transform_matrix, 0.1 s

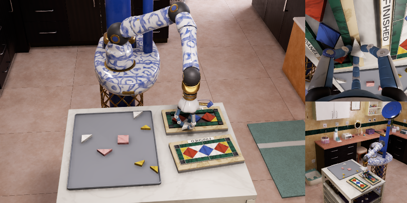R 472 293 873, 0 -1 -100, 78 -63 0, 24, tips 0 -19 147, 18 11 146, -17 10 147. Base. Camera 1767 33 2001, -79 6 -61, 7 100 1
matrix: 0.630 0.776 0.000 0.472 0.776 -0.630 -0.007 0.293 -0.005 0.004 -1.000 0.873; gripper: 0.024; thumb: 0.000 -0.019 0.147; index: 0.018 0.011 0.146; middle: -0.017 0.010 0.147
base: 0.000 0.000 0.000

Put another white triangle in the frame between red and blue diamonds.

matrix: 0.773 0.635 -0.002 0.444 0.635 -0.773 -0.007 0.341 -0.006 0.004 -1.000 0.871; gripper: 0.010; thumb: 0.000 -0.016 0.146; index: 0.014 0.008 0.144; middle: -0.013 0.007 0.145
base: 0.000 0.000 0.001
